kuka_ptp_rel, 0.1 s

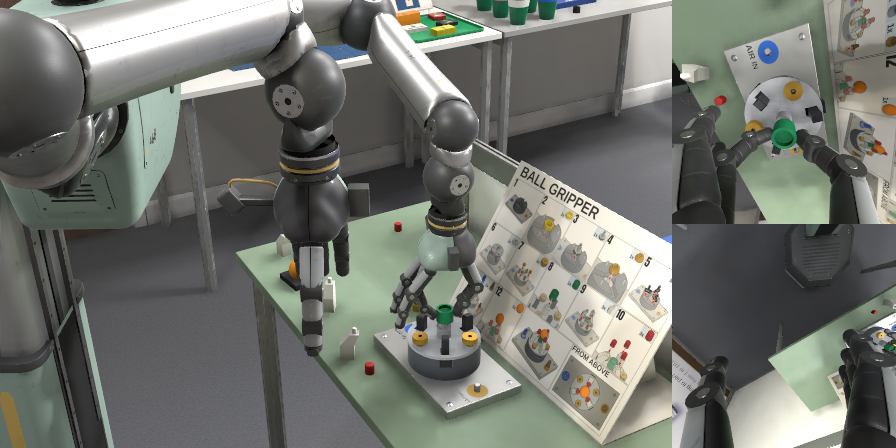R joints 151 62 -130 138 -82 29 69, 361 -303 396, 0 0 -100, 0 100 0, 126, tips 0 -75 145, 23 74 147, 0 74 147, -23 74 147. L joints 85 23 -108 89 -69 -3 -15, 524 104 115, -1 -1 -100, 99 16 -1, 23, tips 0 21 145, 23 -77 145, 0 -19 147, -23 -77 145. Torso joints 808. Base. Camera 440 -1092 897, -6 88 -46, 100 5 -4

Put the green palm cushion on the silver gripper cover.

L: PTP_REL {A1 -0.07, A2 -0.15, A3 -0.01, A4 -0.14, A5 0.03, A6 -0.02, A7 0.02}
L: GRIP(7.4)
